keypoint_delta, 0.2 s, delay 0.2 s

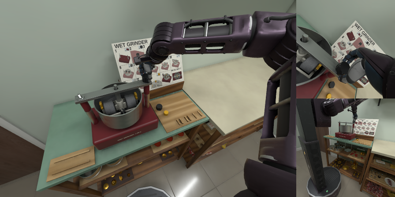R -9 284 404, 0 100 1, -41 -1 91, 38, tips 8 14 104, 20 65 106, 4 64 106, -9 36 47, -19 35 43. Base. Head -8 46. Camera 1395, 0 72 69, 100 0 0

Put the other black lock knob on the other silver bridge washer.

R501489501508500487495501511t504493500i500507500m501507499r500498505l501498505 B500500500
